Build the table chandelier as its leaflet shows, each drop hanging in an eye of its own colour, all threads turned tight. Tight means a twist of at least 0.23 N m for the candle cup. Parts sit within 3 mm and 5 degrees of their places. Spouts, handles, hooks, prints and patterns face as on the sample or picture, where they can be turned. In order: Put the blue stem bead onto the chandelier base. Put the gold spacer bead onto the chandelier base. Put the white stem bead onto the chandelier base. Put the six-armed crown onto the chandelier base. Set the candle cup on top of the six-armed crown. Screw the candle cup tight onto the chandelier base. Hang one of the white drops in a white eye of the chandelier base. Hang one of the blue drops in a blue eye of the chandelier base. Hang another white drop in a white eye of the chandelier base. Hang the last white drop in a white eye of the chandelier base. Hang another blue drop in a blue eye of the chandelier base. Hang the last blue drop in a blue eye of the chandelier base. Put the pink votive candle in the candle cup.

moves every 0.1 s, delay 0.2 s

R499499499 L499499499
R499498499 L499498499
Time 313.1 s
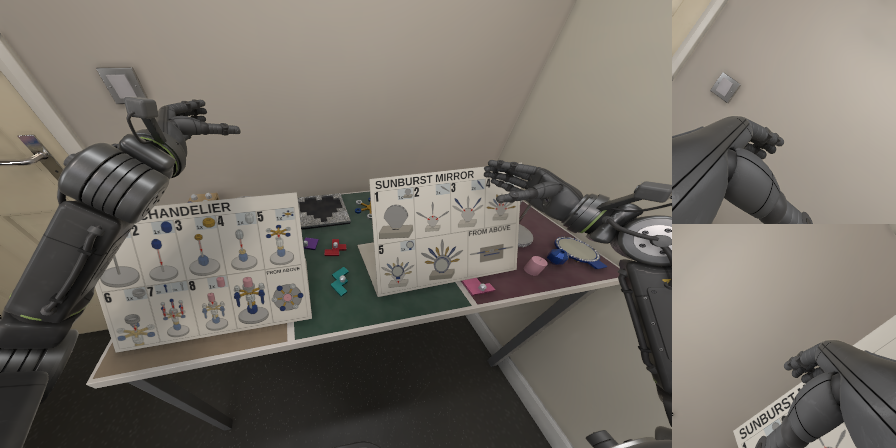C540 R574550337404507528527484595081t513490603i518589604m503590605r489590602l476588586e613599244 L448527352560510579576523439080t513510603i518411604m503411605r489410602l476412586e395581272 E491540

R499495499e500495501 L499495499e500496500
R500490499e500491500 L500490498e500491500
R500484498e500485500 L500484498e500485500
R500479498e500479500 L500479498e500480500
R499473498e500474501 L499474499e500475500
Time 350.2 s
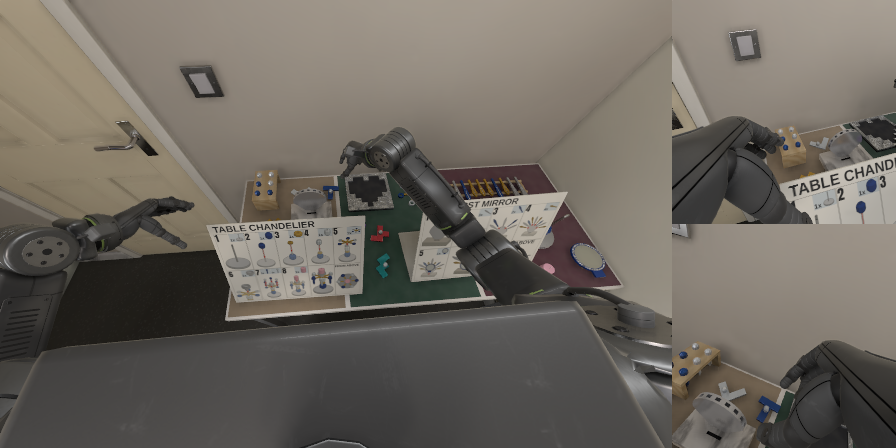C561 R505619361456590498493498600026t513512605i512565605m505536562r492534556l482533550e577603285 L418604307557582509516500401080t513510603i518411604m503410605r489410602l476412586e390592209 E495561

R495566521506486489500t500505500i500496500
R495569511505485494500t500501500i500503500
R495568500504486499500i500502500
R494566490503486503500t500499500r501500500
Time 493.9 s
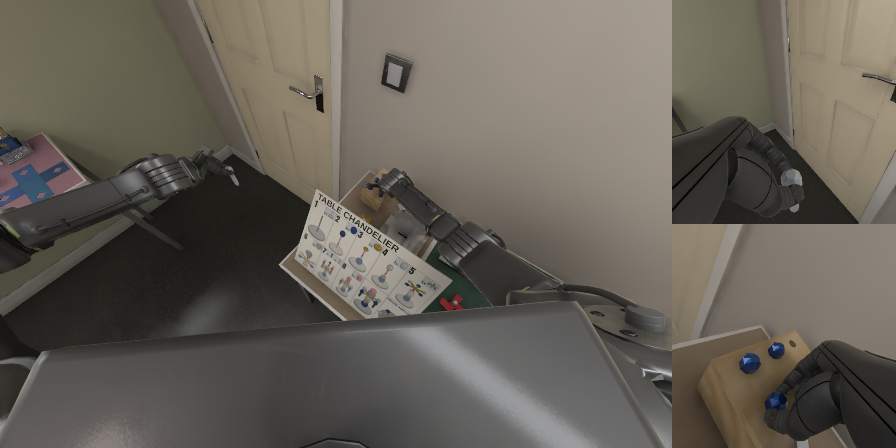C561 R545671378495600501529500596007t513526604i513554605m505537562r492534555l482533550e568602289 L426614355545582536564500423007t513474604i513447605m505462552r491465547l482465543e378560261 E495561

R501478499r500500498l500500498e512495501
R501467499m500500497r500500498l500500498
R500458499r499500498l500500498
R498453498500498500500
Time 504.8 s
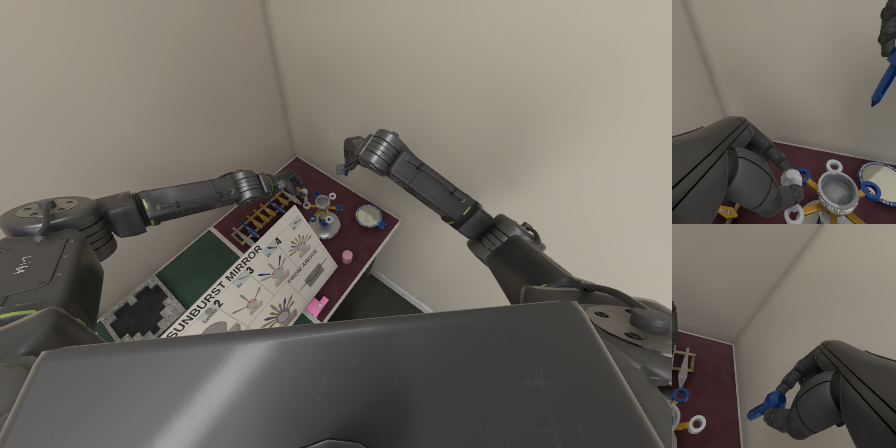C561 R510614361490598518476480595007t514526604i514553605m505538553r491536547l482535543e581596289 L475639355557582499498501400007t513474604i513447605m505462552r491465547l482465543e399572285 E495561

L501525499e511514501
L500529499
L501532499
L500528499
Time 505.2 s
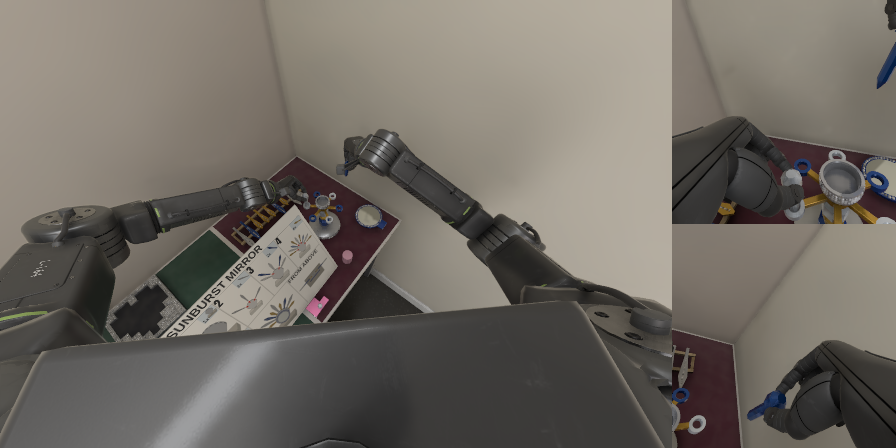C561 R510614361490598518476480595007t514526604i514553605m505538553r491536547l482535543e581596289 L475645355558582500498502400007t513474604i513447605m505462552r491465547l482465543e401577284 E495561

L500522498
L500513499
hold
hold
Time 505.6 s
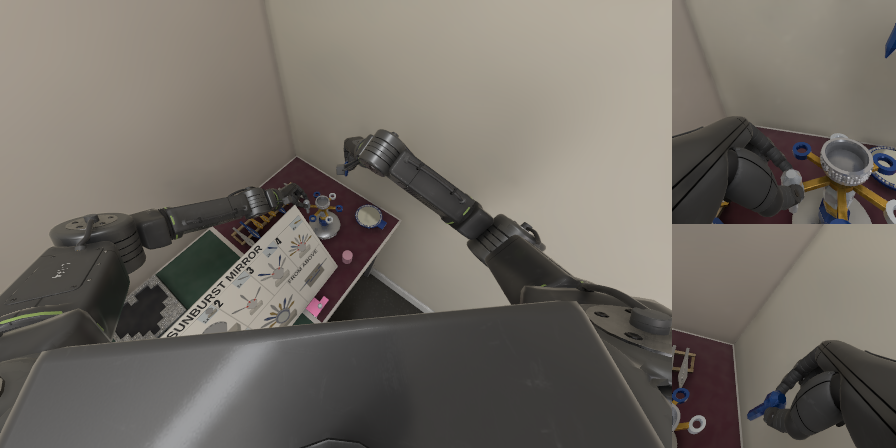C561 R510615361490598518476480595007t514526604i514553605m505538553r491536547l482535543e581596289 L475655355558582500498502400007t513475604i513448605m505462552r491465547l482465543e405582284 E495561

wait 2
Lt500492498i501509497r500499500
R499499499 L501500499t500497499i500503499
R496504497499498500500 Lt500501500i500499500r500501500
R491510494499495499500 L501498498t500501500i500498500r500501500
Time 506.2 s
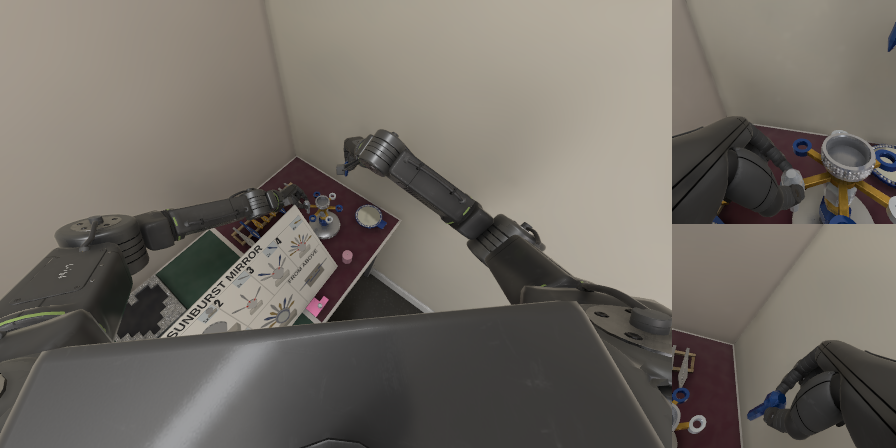C561 R510615361490598518476480595007t514526604i514553605m505538553r491536547l482535543e581596289 L475656356558582501498502400007t513475604i513448605m505462552r491465547l482465543e405583284 E495561

R481512485498490499500 L501492498t500502500i500498500
R470510475497486498500 L499484498500499501500t500502500i500498500
R461505465496482498500 L487473498502495502500t500505500i500494500m500500502r500500501l500501501
R455505460495479497500 L474465497503490503500t500506500i500493500m500501505l500500502
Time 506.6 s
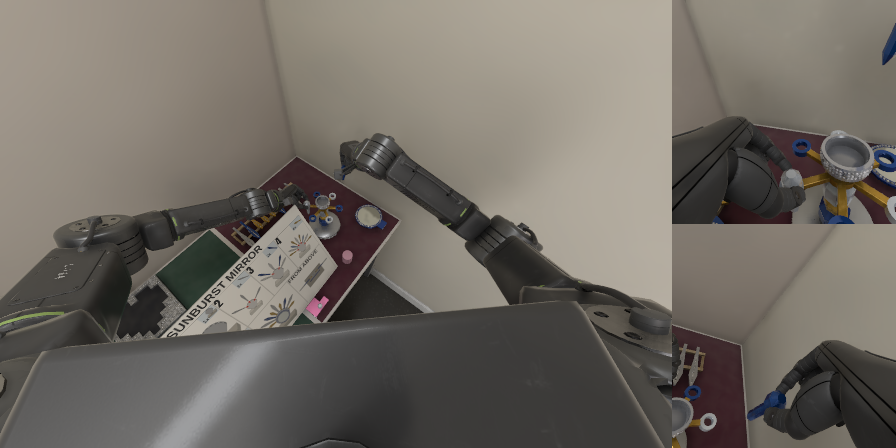C561 R506618358490598516470481594007t514526604i514553605m505538553r491536547l482535543e580597289 L475655355558582500498502400011t513477604i513445605m505462552r491465547l482465543e405583283 E495561

R452513461493479496500 L459462496505485505500r500501505l500502504e468493474
R452526467492480495500 L450462495505481507500m500500505r500501504l500501502e467492470
R459538477491484494500 L446464496506478508500m500500505l501502503e470492471
R467544486491487494500 L447466496506477509500m500500505r500500502l501501503
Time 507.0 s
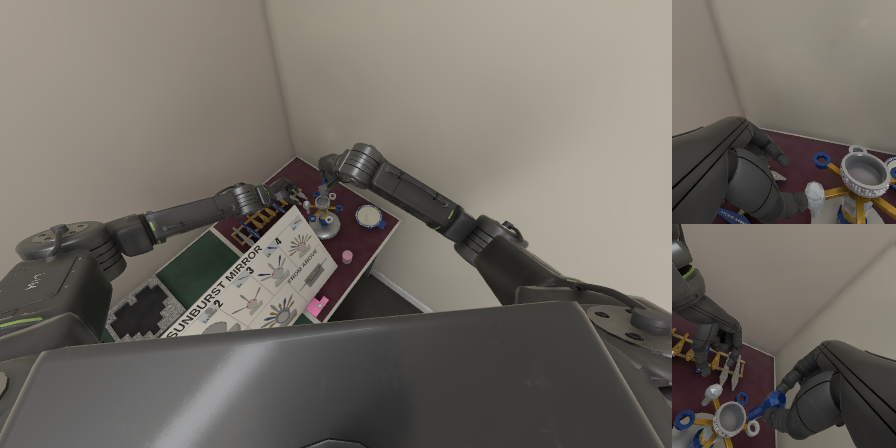C561 R492620347491599509451488586007t514526604i514553605m505538553r491536547l482535543e575598290 L467645355554584509508505400019t513483604i513439605m505463557r491466550l481466546e398581279 E495561

R478541492493491495500 L450467497505477509500
R487532496496494497500 L452466497505476509500r500500502
R494520498 L454464497504476509500r500500502l500500501
L455462497504476510500
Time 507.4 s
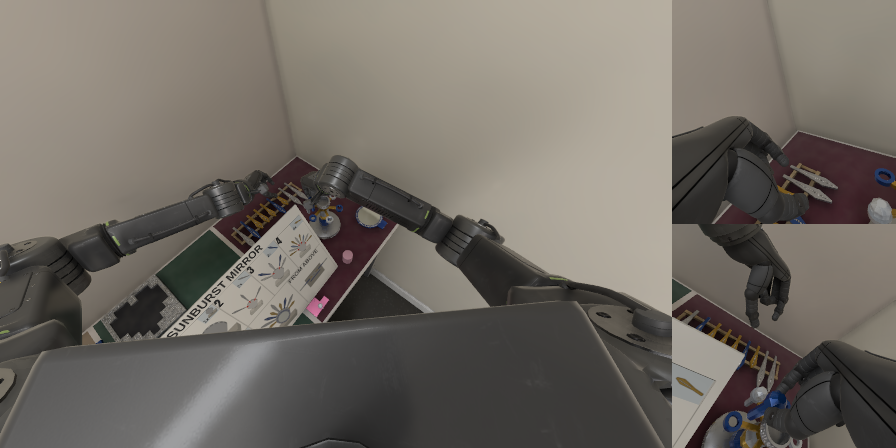C561 R482633343496600499439499579007t514526604i514553605m505538553r491536547l482535543e567600291 L450634355542587525531513406020t513483604i513438605m505463562r492466553l482468549e390578270 E495561

L457461498503477509500e490484495
R501501499 L460461499502479509500r500500501
L466466499501483507500
L474473499500487506500
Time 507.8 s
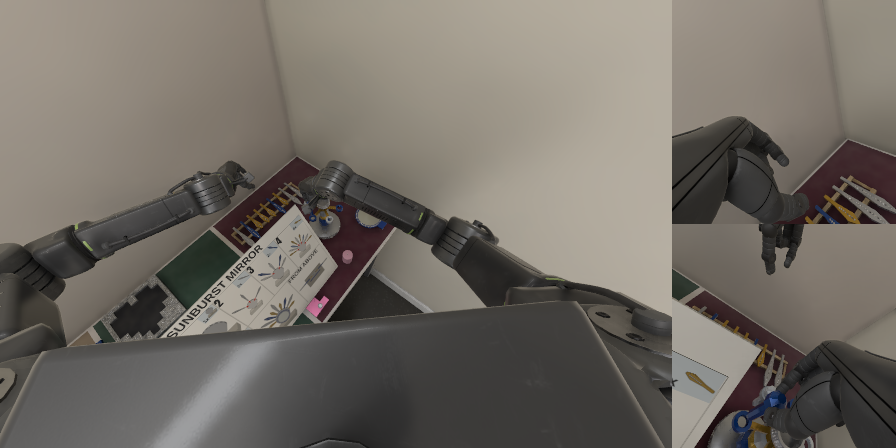C561 R481637343497600498437500578007t514526604i514553605m505538553r491536547l482535543e564601291 L435623355525589538552520417020t513483604i513438605m505463562r492466555l482468550e385574266 E495561

L485483499
hold
L498496499
hold
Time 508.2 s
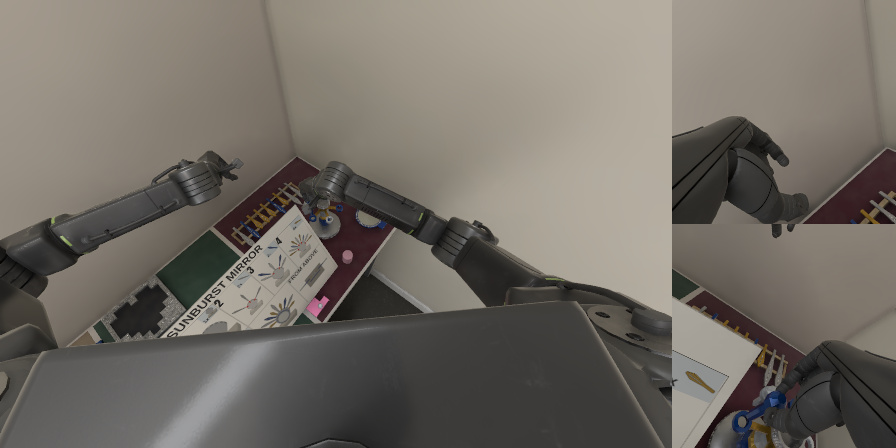C561 R481637343497600498437500578007t514526604i514553605m505538553r491536547l482535543e564601291 L427615355515590541561524425020t513483604i513438605m505463562r492466555l482468550e383570265 E495561

hold
L501499499
R501500499
R502504498t500511497i501489497
R503509498501500501500
R503514498
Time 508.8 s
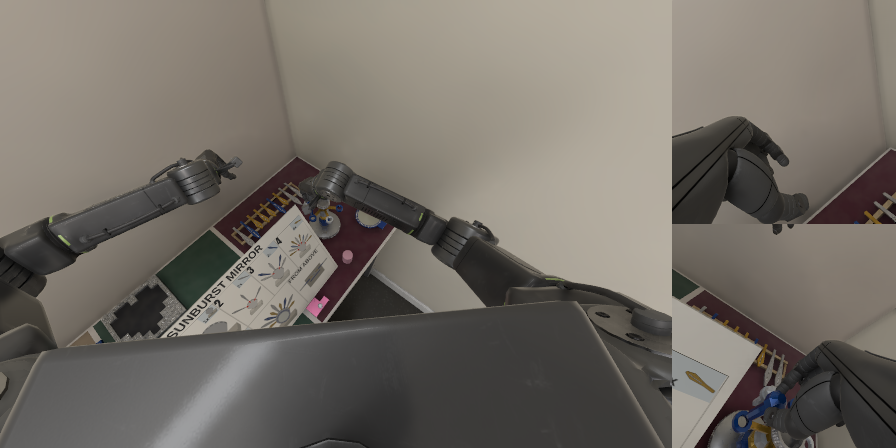C561 R481637343497600498437500578007t514526604i514553605m505538553r491536547l482535543e564601291 L426615355514590541562524425020t513483604i513438605m505463562r492466555l482468550e383570265 E495561

R502518498
R502521499
R501525499
R501529499
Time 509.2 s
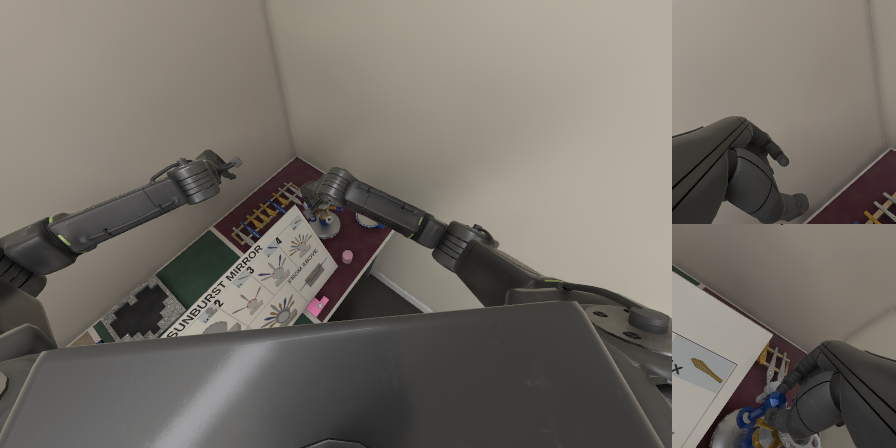C561 R481642342496600498437499578007t513526604i513554605m505538552r491536547l482535543e565602290 L426615355514590541562524425020t513483604i513438605m505463562r492466555l482468550e383570265 E495561

R501531498
R501527498
R501522498
R501513499
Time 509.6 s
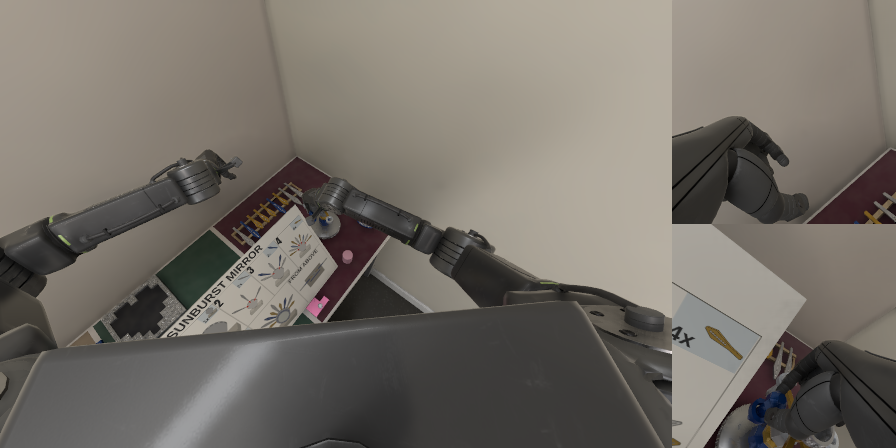C561 R482651342496600498437499578007t513526604i513554605m505538552r491536547l482535543e564604287 L427615355514590541562524425020t513483604i513438605m505463562r492466555l482468550e383570265 E495561

hold
hold
hold
hold
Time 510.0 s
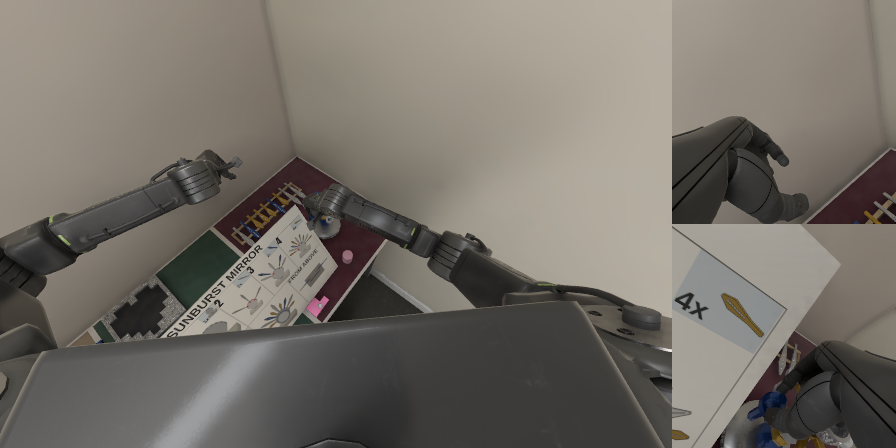C561 R481655342496600498437499578007t513526604i513554605m505538552r491536547l482535543e563606286 L427615355514590541562524425020t513483604i513438605m505463562r492466555l482468550e383570265 E495561

Rt501505498i501494498
R501499499t500499500i500499500
Ri500501500
R501498499t500499500i500502500
R501491499t500498500i500503500e503495505
R502482500t500497500i500503500
R508468501497505503500t500493500i500506500m500499504r500498502l500500502
R515456503495511506500m500498506r500499503l500499503
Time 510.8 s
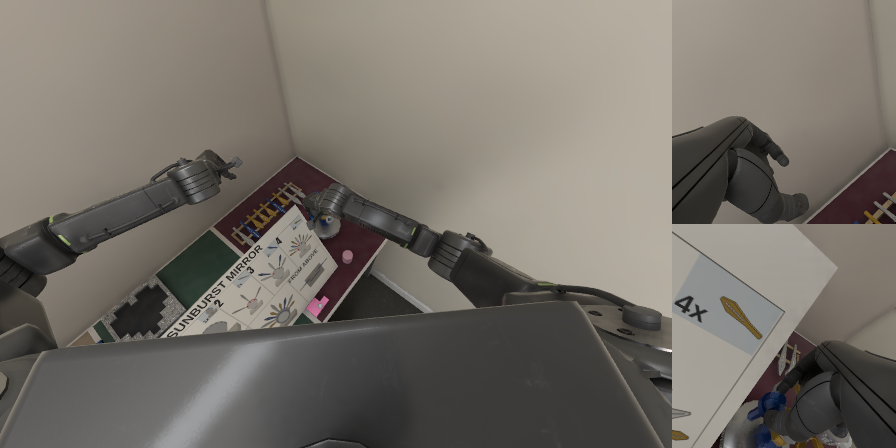C561 R481654342496600499437499578010t513524604i513556605m505538552r491536547l482535543e563605286 L427615355514590541562524425020t513483604i513438605m505463562r492466555l482468550e383570265 E495561

R523451504493516508500m500499507r500498506l501498503
R529450503492519510500i499501500m500500505l500499504
R532454502492520512500t500499500m500500504r500500503
R532459500492521513500r500500502
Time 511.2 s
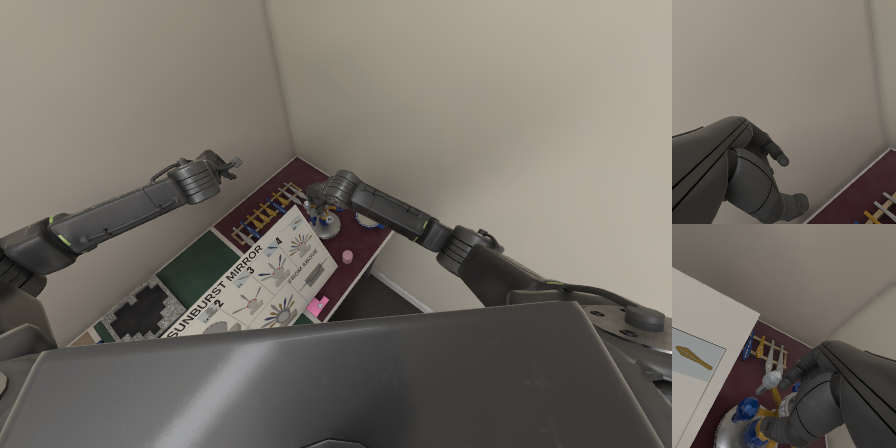C561 R486641343490599494447499585019t513518604i513562605m505536559r492534551l482533546e567603288 L427615355514590541562524425020t513483604i513438605m505463562r492466555l482468550e383570265 E495561

R532463499493521513500r500500502l500500501
R531465499494521514500l501500501
R531467499495521514500
R530468498497522515500l501500501
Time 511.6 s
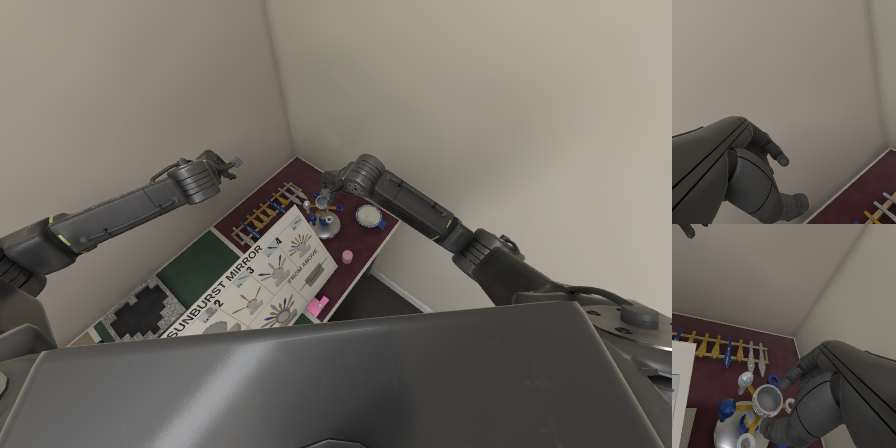C561 R495628343475596490467501594019t512517604i512562605m505536562r492534554l482533549e575603285 L426615355514590541562524425020t513483604i513438605m505463562r492466555l482468550e382570265 E495561

R530469498498522515500
R529469499499522515500e520501485
R527468501500520514500e521496490
R524469504501519513500e520491496
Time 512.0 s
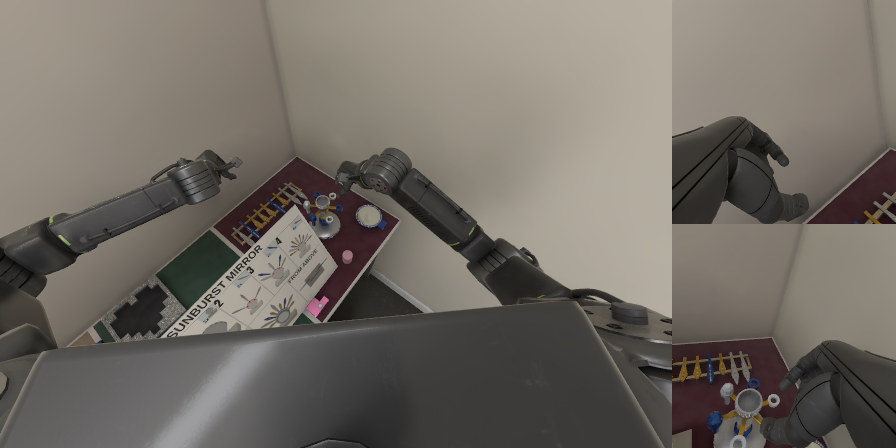C561 R502620343460591494487501599019t512517604i512562605m505536562r492534555l482533550e582604280 L426615355514590541562524425020t513483604i513438605m505463562r492466555l482468550e382570265 E495561

R515476507501516511500e511493500
R505484509501512508500
R500491507500507505500
R498495504500504503500
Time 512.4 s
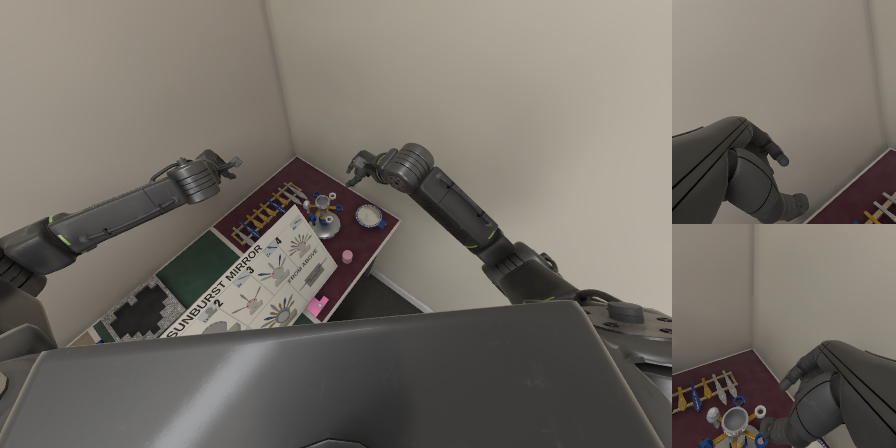C561 R509609345446584505509500600019t512517604i512562605m505536562r492534555l482533550e587602277 L426615355514590541562524425020t513483604i513438605m505463562r492466555l482468550e382570265 E495561

R499498501
R500499499
hold
hold
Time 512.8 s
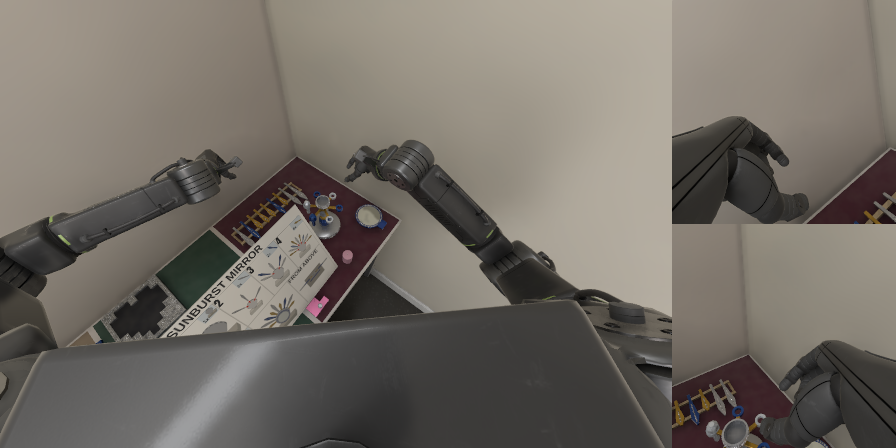C561 R509608347443582508514500599019t512517604i512562605m505536562r492534555l482533550e587602278 L426615355514590541562524425020t513483604i513438605m505463562r492466555l482468550e383570265 E495561

B499501503
B497504513
B494509528
B490513543
B487517555
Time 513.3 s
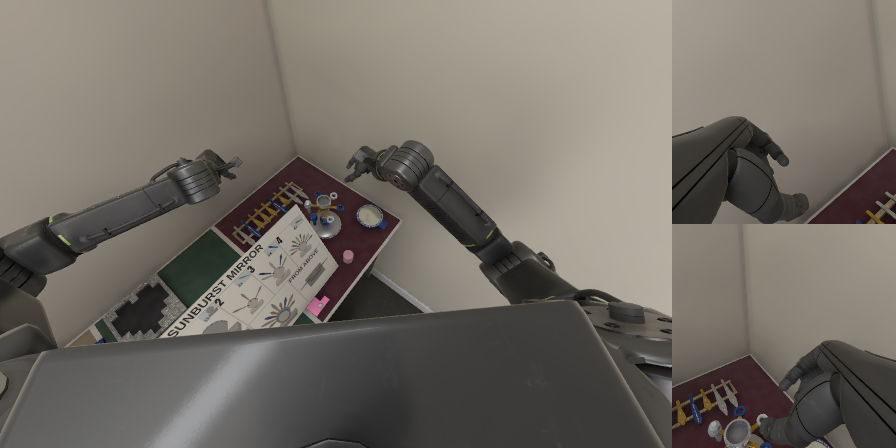C561 R509608347443582508514500599019t512517604i512562605m505536562r492534555l482533550e586602277 L426615355514590541562524425020t513483604i513438605m505463562r492466555l482468550e382570265 E495561

B485520564
B483522571
B482522574
B482522574
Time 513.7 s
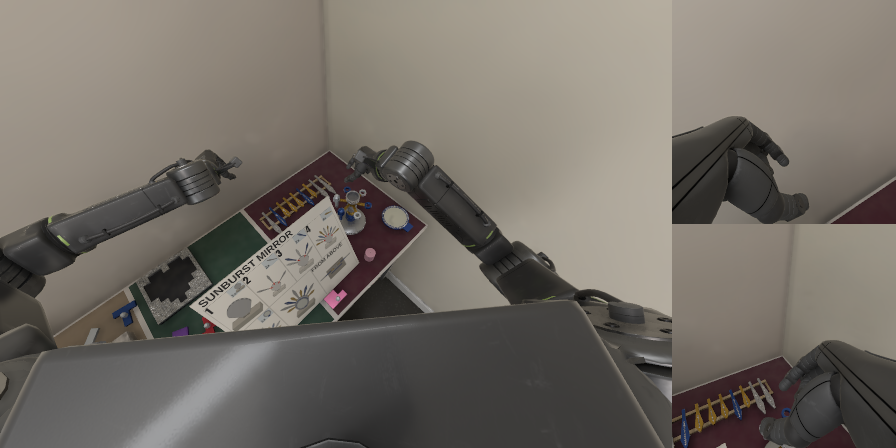C561 R509608346443582508514500599019t512517604i512562605m505536562r492534555l482533550e584602278 L426615355514590541562524425020t513483604i513438605m505463562r492466555l482468550e379570261 E495561

B483521572
B485520566
B487517556
B490514544
